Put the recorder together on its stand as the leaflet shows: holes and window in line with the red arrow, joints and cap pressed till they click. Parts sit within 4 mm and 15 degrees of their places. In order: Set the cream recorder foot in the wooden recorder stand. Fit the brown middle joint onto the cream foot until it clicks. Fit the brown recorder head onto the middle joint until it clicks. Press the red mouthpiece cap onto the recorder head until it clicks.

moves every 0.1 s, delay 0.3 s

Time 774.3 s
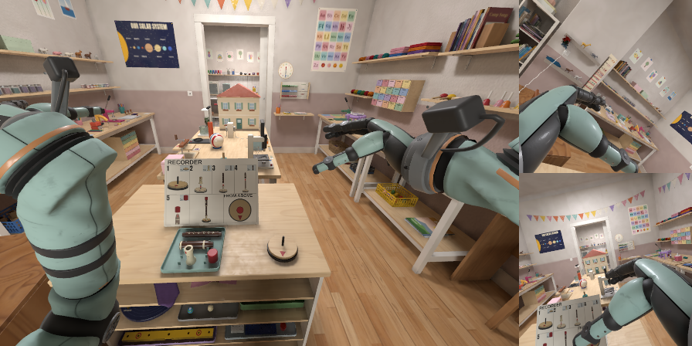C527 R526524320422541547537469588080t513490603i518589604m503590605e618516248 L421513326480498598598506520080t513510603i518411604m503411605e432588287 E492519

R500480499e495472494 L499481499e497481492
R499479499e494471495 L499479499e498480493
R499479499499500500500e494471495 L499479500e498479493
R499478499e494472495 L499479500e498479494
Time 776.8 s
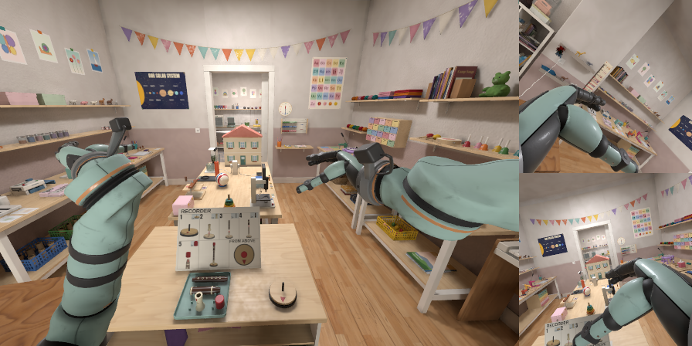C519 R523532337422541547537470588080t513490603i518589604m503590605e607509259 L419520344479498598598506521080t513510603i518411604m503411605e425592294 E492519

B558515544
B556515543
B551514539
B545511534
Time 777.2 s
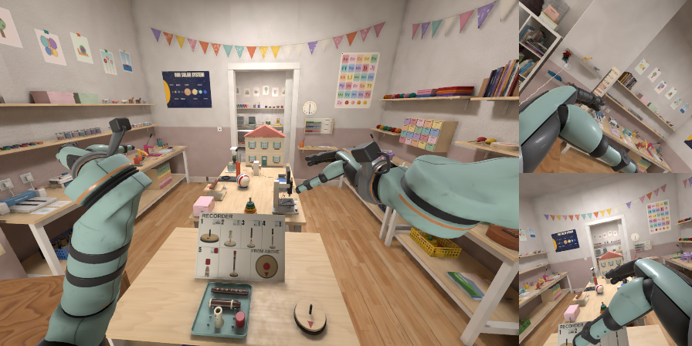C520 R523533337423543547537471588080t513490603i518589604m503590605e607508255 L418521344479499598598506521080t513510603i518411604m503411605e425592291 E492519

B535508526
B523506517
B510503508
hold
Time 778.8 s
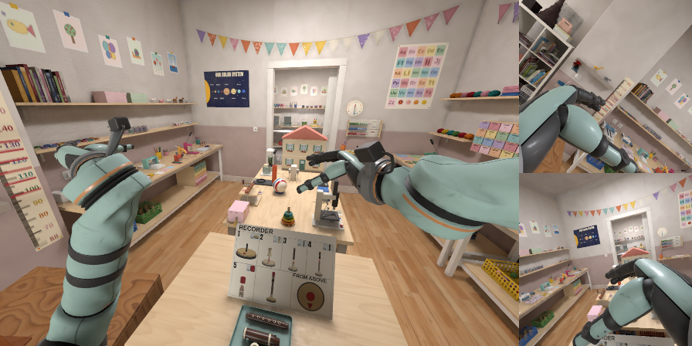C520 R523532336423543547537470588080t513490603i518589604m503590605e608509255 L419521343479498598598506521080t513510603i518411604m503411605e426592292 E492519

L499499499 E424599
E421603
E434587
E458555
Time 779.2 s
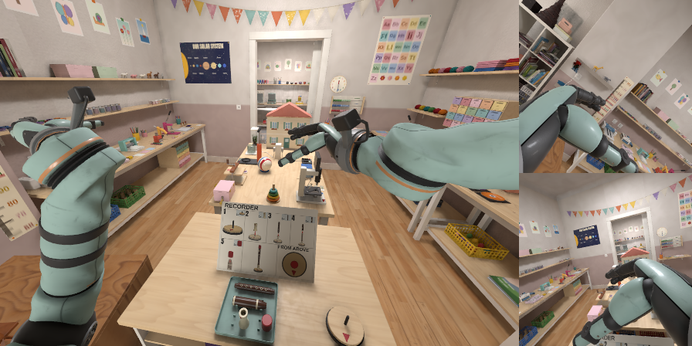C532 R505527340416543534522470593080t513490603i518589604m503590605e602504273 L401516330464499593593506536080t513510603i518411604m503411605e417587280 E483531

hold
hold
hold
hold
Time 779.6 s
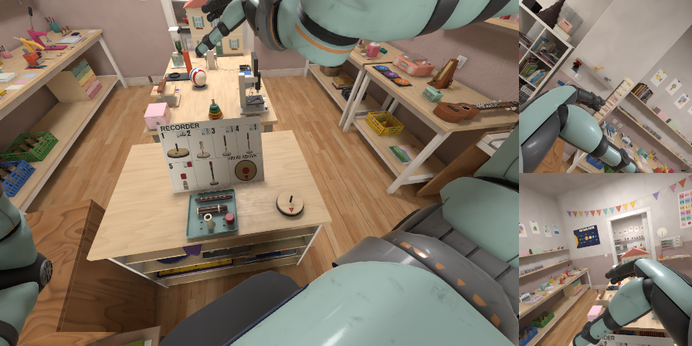C552 R475519341410543511497470595080t513490603i518589604m503590605e586496302 L377508304441498581581506559080t513510603i518411604m503411605e405579260 E468551

hold
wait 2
Re497496496
Re496492492
R502500501t500504501i500497501m500496500e497493493
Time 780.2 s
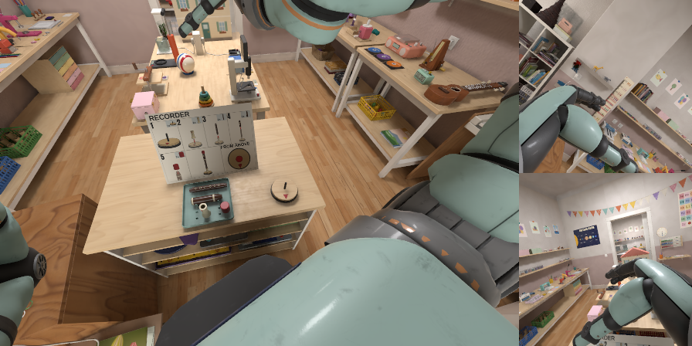C553 R473519341410543509496470595080t513490603i518589604m503590605e585495303 L376508302440499580580506560080t513510603i518411604m503411605e405579259 E467552

R509506507498502500500t500509501i500491501m500491500
R518513515495504500500t500511501i500489501m500488500
R527522522493504500500t500513500i500488500m500488500
R534529526491504500500t500511500i500490500m500488500
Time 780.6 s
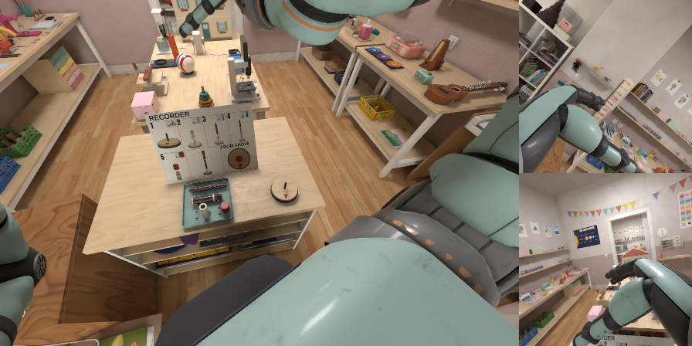C553 R474519341410543509496470595080t513490604i518588604m503589605e584493301 L376508302440499580580506560080t513510603i518411604m503411605e405579259 E467552

R535536525489504500500t500511500i500490500m500489500
R532542521488503500500i500495500m500497500
R525548516488501500500t500501500i500501500m500499500
R518552510488499501500t500502500i500498500m500498500e522572518
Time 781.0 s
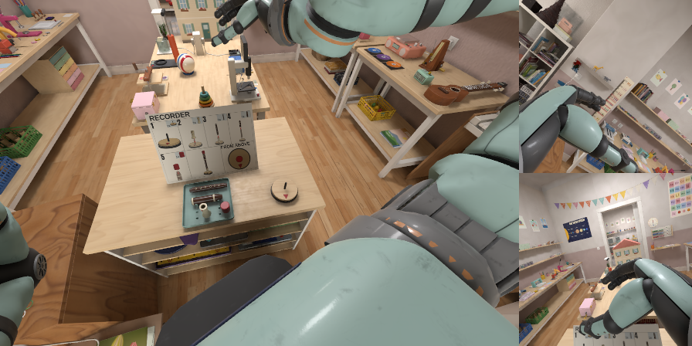C553 R487531352410544509502483598053t513506605i518572606m503572605e596507306 L376508302440499580580506560080t513510603i518411604m503411605e405579259 E467552

R509555503488496501500t501512498i500491499m500495499e518576516
R502558498488493501500t500499500i500500499m500499500e507557510
R494556494489492501500t500498500i500501500m500499500
R486554489491491501500i500502500
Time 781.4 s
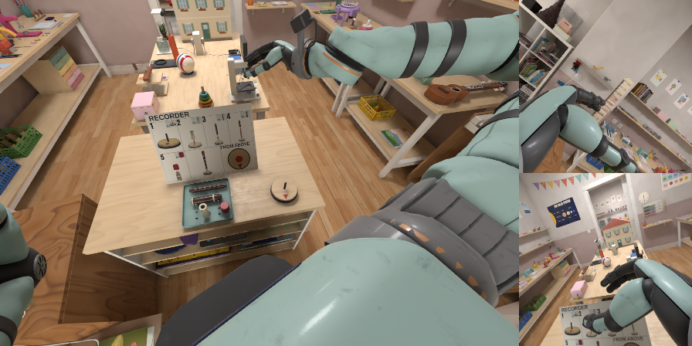C553 R496550359410543503503499600046t513511605i518570606m503569605e604528311 L376508302440498580580506560080t513510603i518411604m503411605e405579259 E467552

R479551484493489501500t500499500
R475549481494488501500
R472546479496488501500
R470544478498488501500
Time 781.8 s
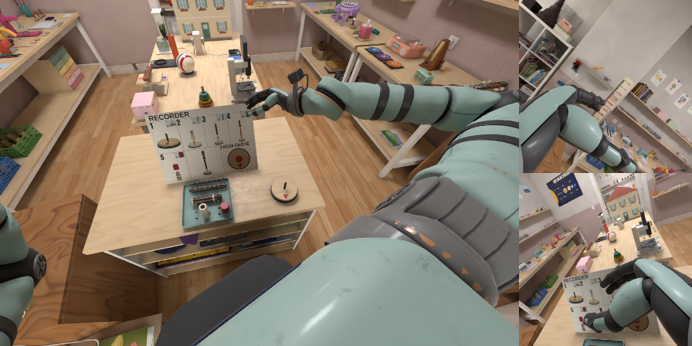C553 R492579355410540482488517598042t513512604i518567605m503567605e603556317 L376508302440499580580506560080t513510603i518411604m503411605e404579258 E467552

R469543477500487500500
R468542477502487499500
R468542478504488499500
R469543479505489498500
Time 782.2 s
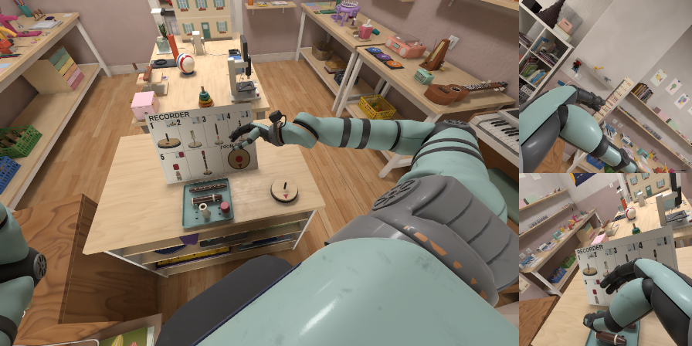C553 R481598347414537465472521593042t513512604i518566605m503566605e596570321 L376508302440499580580506560080t513510603i518411604m503411605e405579258 E467552

R471545482508489497500
R473547486510490496500
R477550492512491494500
R482551497514492493500
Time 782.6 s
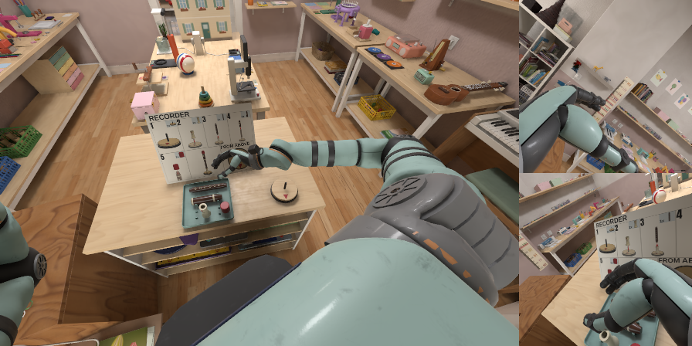C553 R467617336422540451454517587042t513512604i518566605m503566605e583582325 L376508302440499580580506560080t513510603i518411604m503411605e405579258 E467552

R488548503514495493500
R493541506511497494500e480519492
R496530504508499496500e485516492
R498519502505500497500e490511494
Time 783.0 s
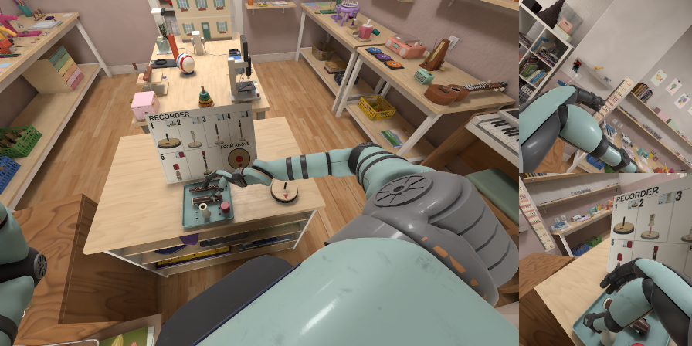C553 R456643332434556449441505581042t513512604i518566605m503566605e566593326 L376508302440499580580506560080t513510603i518411604m503411605e405579258 E467552

R499509501e494506497
Re498502499
hold
hold
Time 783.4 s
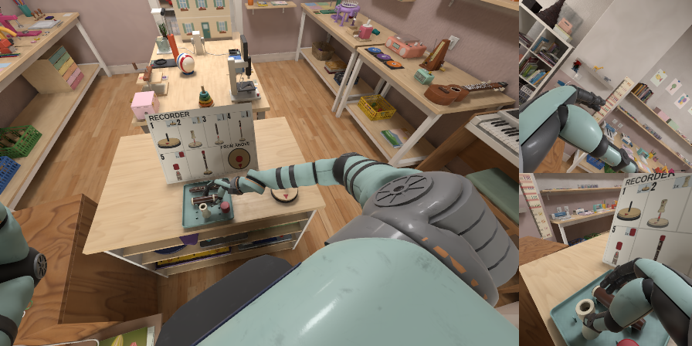C553 R455656334439564454440500580042t513512604i518566605m503566605e561597324 L376508302440499580580506560080t513510603i518411604m503411605e405579259 E467552

hold
hold
R500497498
hold
hold
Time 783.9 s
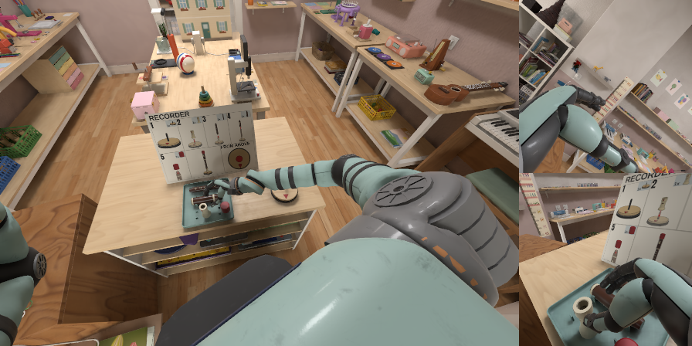C553 R455656335439564454440500580042t513512604i518566605m503566605e561598324 L376508302440499580580506560080t513510603i518411604m503411605e405579259 E467552

R496507495
R491517491
R490520490
R491518491t500503500i500498500m500497500
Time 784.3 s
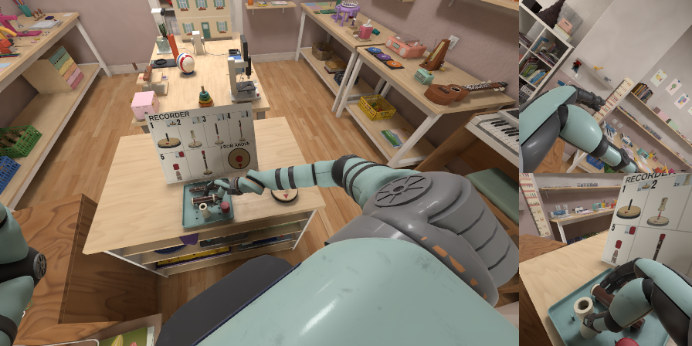C553 R454656334439564454440500580042t513512604i518566605m503566605e561598323 L376508302440499580580506560080t513510603i518411604m503411605e405579259 E467552

R493514493t500505500i500495500m500495500
R495509495t500505500m500495500
R498504497t500504500i500496500m500495500
Rt500504500i500496500m500495500
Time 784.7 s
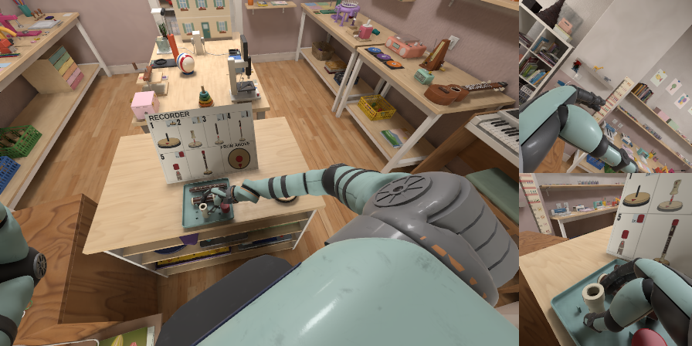C553 R450665330439564454440500580039t513513604i518565605m504565605e555603320 L376508302440499580580506560080t513510603i518411604m503411605e405579259 E467552

Rt500504500i500496500m500495500
Rt500504500i500496500m500495500
Rt500504500i500496500m500495500
Rt500504500i500496500m500495500
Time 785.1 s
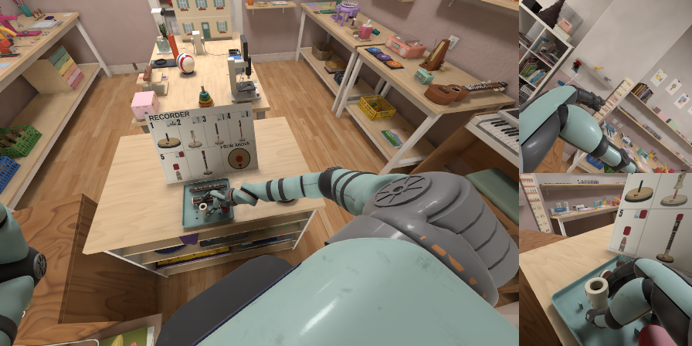C553 R449667330439564454440500580028t513518605i518560605m504558605e553604319 L376508302440499580580506560080t513510603i518411604m503411605e405579259 E467552

Rt500505500i500496500m500495500
Rt499500500i500496500m500501500
R500499499t500503499i500499500m500499499
Rt500509498i500497499m500497499
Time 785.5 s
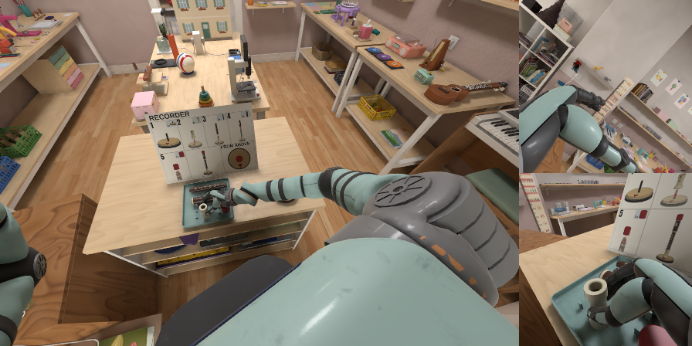C553 R449667330439564454440500580019t513522605i518555605m504553606e553604319 L376508302440499580580506560080t513510603i518411604m503411605e405579259 E467552

R500496499t500512497i500496498m500496499
R500486499t500510497i500495498
R503474500t500510497i500494498m500495498
R514466503
R527462508t501511497i499493498
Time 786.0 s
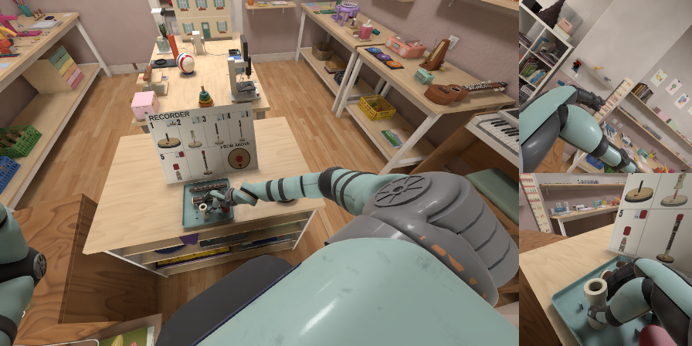C553 R449666330439564454440500580017t513523604i518554605m503553606e554604319 L376508302440499580580506560080t513510603i518411604m503411605e405579259 E467552

R541466512501499501500t501513497i499492498m500494498
R550473515502499502500
R554479517504497502500i500492498
R555484518505496503500t501514496
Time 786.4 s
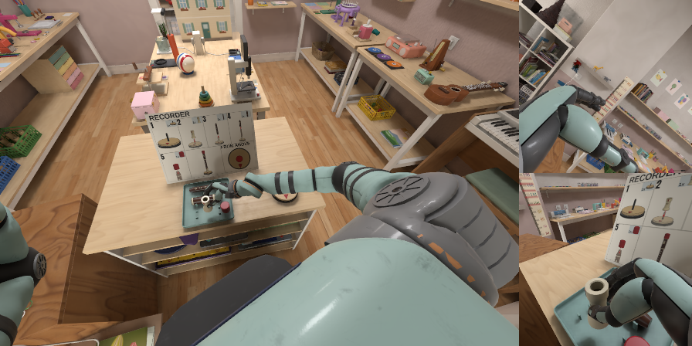C553 R458652333439565455440499580017t513524604i518554605m503553605e569596323 L376508302440498580580506560080t513510603i518411604m503411605e405579259 E467552

R556487519504496503500
R557489519503495502500
R557492519502494501500
R558494519501494500500
